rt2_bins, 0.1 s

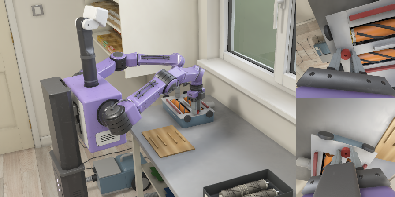R 611 27 80, 0 0 -100, -93 -36 0, 28. L 644 280 79, 0 0 -100, -52 -85 0, 29. Base. Camera -384 -1545 964, 38 84 -40, 90 -44 -6

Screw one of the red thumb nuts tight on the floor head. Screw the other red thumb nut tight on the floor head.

0 128 128 128 128 128 128 195 128 128 128 128 128 127 193 128 128 128
